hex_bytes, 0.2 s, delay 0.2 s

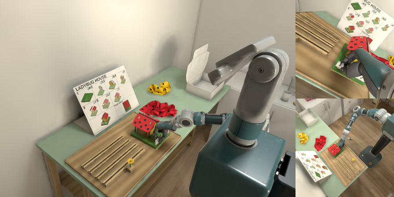R 117 853 913, -16 98 -10, -83 -9 55, 1, tips 15 38 124, 23 54 125, 6 53 125, -10 42 56, -22 41 51. Base. Camera 903, 4 54 84, 100 -7 0

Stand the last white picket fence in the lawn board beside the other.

7F57FA83A7EE81E7E2FFF80D85A7CD7F47CC7E68007DA7E6800800800800800800800800800
